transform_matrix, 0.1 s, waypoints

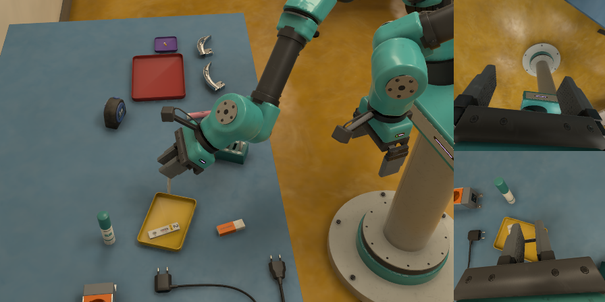R 873 68 146, 77 -12 -62, -16 -99 0, 19. L 516 268 269, 0 0 -100, 0 -100 0, 94. Camera 1028 817 1030, -24 -63 -74, -94 35 1
right matrix: 0.615 -0.158 0.773 0.873 -0.099 -0.988 -0.123 0.068 0.782 -0.001 -0.623 0.146; gripper: 0.019
left matrix: 1.000 0.000 0.001 0.516 0.000 -1.000 0.001 0.268 0.001 -0.001 -1.000 0.269; gripper: 0.094

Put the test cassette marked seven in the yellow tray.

right matrix: 0.592 -0.018 0.806 0.909 -0.016 -1.000 -0.011 0.087 0.806 -0.007 -0.592 0.117; gripper: 0.017
left matrix: 1.000 0.000 0.000 0.516 0.000 -1.000 0.000 0.268 0.000 0.000 -1.000 0.269
